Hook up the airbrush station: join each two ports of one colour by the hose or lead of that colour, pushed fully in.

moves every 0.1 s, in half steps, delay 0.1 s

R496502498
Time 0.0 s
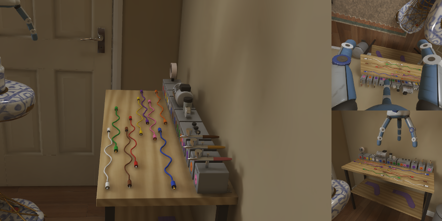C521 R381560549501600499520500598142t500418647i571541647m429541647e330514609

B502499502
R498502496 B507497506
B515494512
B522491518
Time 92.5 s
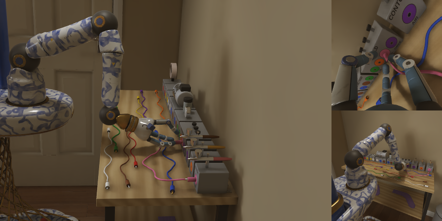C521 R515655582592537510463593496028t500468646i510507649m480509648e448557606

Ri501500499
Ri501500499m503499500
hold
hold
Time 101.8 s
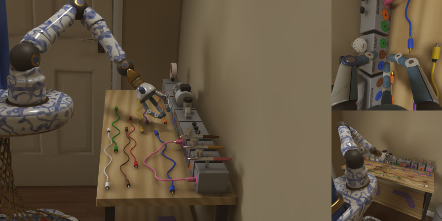C521 R507647633565565461444576533023t500468646i512507646m488507646e407557682

R498504608498540498500e444630553
R494514603498538500500e480612526
R495522593500536500500e511582506
R494526574500528500500e519554498
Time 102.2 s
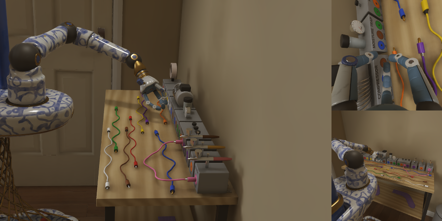C521 R505648656552564444457577548023t500468646i512507646m488507646e394586696

R495522552500520500500
R499516524
hold
hold
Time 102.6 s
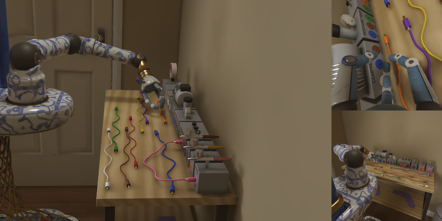C521 R504652669543564436465577553023t500468646i512507646m488507646e398595695

R500500498
hold
hold
R508510481500504500500
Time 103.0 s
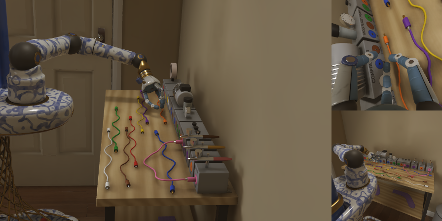C521 R504652668543564437464577554023t500468646i512507646m488507646e398595695

R516518463500508500500
R522524456500510500500
R519524457500510500500
R516528464500510500500
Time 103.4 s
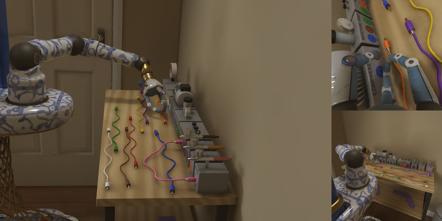C521 R507655662540564434467577555023t500468646i512507646m488507646e403596693

R512532472500508500500
R508530483500504500500
R503522495500502500500
R500512498
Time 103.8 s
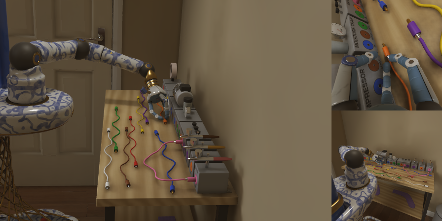C521 R509661656536564432470577557023t500468646i512507646m488507646e408600691

hold
Ri500502501m500502501
R502504500i500503502
Rm500503501e500504500
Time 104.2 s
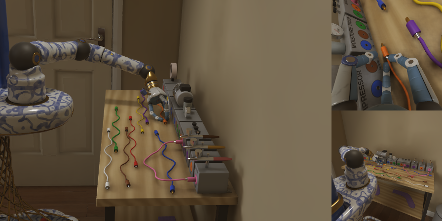C521 R509662656535564432471577557023t500468646i512506646m488506646e409601690

Ri501504502m499504501
Ri501505502m499505502
Ri501506501m498505502
Ri491496496m509495497
Ri487493494m515490493
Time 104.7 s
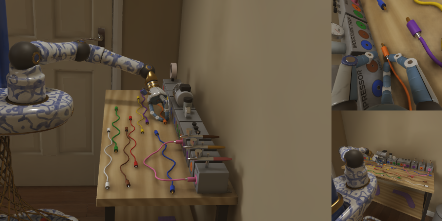C521 R509662656535564432471577557023t500468646i512506647m489507647e409602690

hold
Ri489496495
Ri489498495
Ri488497494
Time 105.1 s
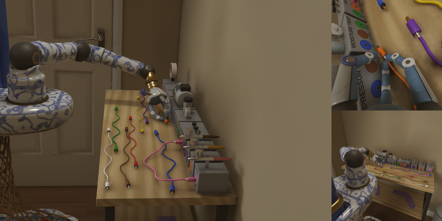C521 R509663656535564432471577557016t500468646i509500646m493500646e409602690

hold
Ri488496494
Ri488496494
Ri488496494
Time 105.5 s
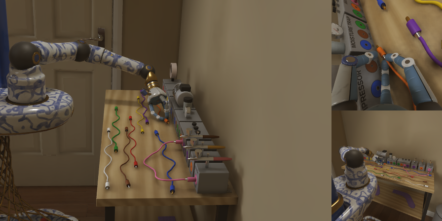C521 R509663656535564432470577557016t500468646i509499646m493499645e409602690

Ri488496494
Ri488496494
Ri488495494
R500500500
R500484500
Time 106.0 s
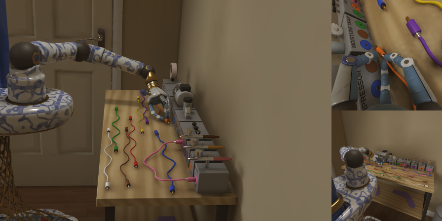C521 R509663656535564432470577557017t500468646i509497646m493497645e409602690

R500470500i488495493
R498466500
R498470500
R500482498
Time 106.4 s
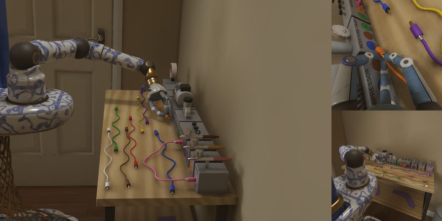C521 R509656656535564432470577557017t500468646i509496645m493496645e408597691

Ri487495493
hold
hold
Ri488495493
